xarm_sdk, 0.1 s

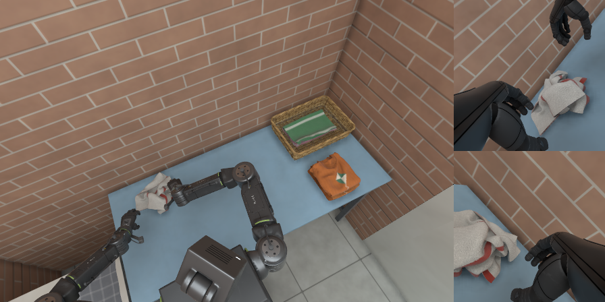R 576 8 147, 13 2 -99, 99 10 13, 44, tips 13 11 104, 18 67 105, 3 68 106, -10 68 102, -23 70 92. L 523 217 147, 24 -10 -96, -89 36 -26, 44, tips 13 -11 105, 18 -67 105, 3 -68 105, -10 -68 102, -23 -70 91. Base. Camera -30 -69 1328, 49 -18 -85, -45 -89 -7
right.set_servo_cartesian([575.9, 7.9, 147.3, 172.4, -0.2, 96.1])
right.set_gripper_position(463)
right.move_thumb(12.7, 11.0, 104.2)
right.move_index(17.6, 67.4, 105.4)
right.move_middle(3.2, 67.6, 105.5)
right.move_ring(-10.4, 67.7, 102.1)
right.move_little(-22.9, 69.5, 92.0)
left.set_servo_cartesian([522.8, 217.3, 147.4, -164.8, -0.3, -112.0])
left.set_gripper_position(466)
left.move_thumb(12.8, -10.9, 104.5)
left.move_index(17.7, -67.5, 105.1)
left.move_middle(3.4, -67.9, 105.1)
left.move_ring(-10.4, -68.2, 102.0)
left.move_little(-23.2, -69.7, 91.5)
base.move(0.0, 0.0, 0.0)

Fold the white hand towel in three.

right.set_servo_cartesian([581.8, 9.6, 143.8, 170.7, -0.1, 96.1])
right.set_gripper_position(466)
right.move_thumb(12.8, 10.8, 104.2)
right.move_index(17.6, 67.6, 105.4)
right.move_middle(3.3, 67.7, 105.5)
right.move_ring(-10.4, 67.9, 102.1)
right.move_little(-22.9, 69.7, 92.0)
left.set_servo_cartesian([523.0, 216.5, 147.4, -164.8, -0.2, -112.0])
left.set_gripper_position(470)
left.move_thumb(12.8, -10.7, 104.5)
left.move_index(17.7, -67.9, 105.1)
left.move_middle(3.4, -68.0, 105.0)
left.move_ring(-10.4, -68.4, 102.0)
left.move_little(-23.1, -69.9, 91.4)
